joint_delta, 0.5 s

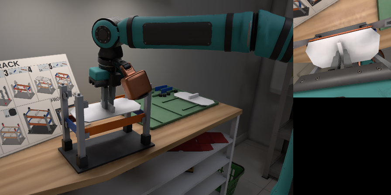R joints -1 -7 101 -3 81 -149, 605 -1 159, 8 -5 -100, -50 -87 0, 11. Camera 220 653 446, 34 -88 -33, -93 -38 4

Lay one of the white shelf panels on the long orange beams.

R501502515508494498489
